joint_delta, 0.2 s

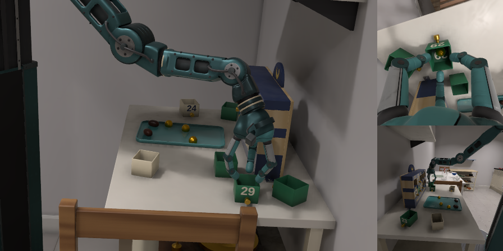R joints -10 40 50 -18 -54 -151, 650 74 65, 0 0 -100, -97 22 0, 45, tips 0 -31 153, 27 16 152, -26 15 152. Torso joints 783. Base. Camera 1025 -971 583, -43 83 -35, 87 48 7

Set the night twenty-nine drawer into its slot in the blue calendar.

R494488540519479468528t500485500i513507500m487508500 B500500500
